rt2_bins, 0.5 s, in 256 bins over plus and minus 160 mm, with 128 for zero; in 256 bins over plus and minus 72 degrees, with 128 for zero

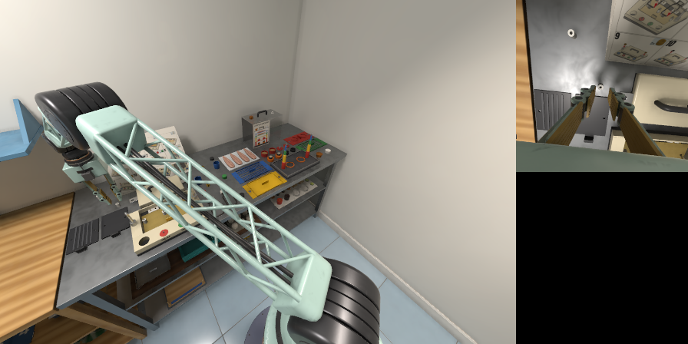R 959 432 70, -2 -2 -100, -3 -100 2, 34. Base. Camera 50 162 743, 63 -44 -65, -57 -82 0

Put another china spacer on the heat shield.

0 130 130 120 128 128 130 206 128 128 128
